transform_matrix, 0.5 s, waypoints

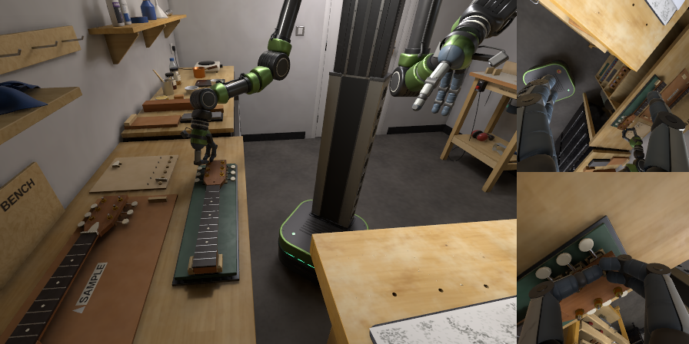R 586 -311 51, -15 -3 -99, -96 -24 16, 0, tips 0 -10 129, 12 4 128, -12 11 132. L 441 323 348, 27 -9 -96, 91 -31 29, 126, tips 0 75 145, 12 -74 147, -12 -74 147. Base. Camera 1137 335 557, -67 -49 -56, -58 81 -2
right matrix: 0.241 -0.958 -0.153 0.586 -0.971 -0.239 -0.030 -0.311 -0.008 0.156 -0.988 0.051; gripper: 0.000; thumb: 0.000 -0.010 0.129; index: 0.012 0.004 0.128; middle: -0.012 0.011 0.132
left matrix: 0.320 0.907 0.273 0.441 0.947 -0.305 -0.095 0.323 -0.002 0.289 -0.957 0.348; gripper: 0.126; thumb: 0.000 0.075 0.145; index: 0.012 -0.074 0.147; middle: -0.012 -0.074 0.147
base: 0.000 0.000 0.000

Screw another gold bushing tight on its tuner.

right matrix: 0.246 -0.959 -0.140 0.586 -0.969 -0.243 -0.034 -0.310 -0.001 0.144 -0.990 0.053; gripper: 0.008; thumb: 0.000 -0.014 0.129; index: 0.012 0.008 0.128; middle: -0.012 0.016 0.132
left matrix: 0.320 0.908 0.272 0.440 0.948 -0.305 -0.094 0.323 -0.003 0.288 -0.958 0.348
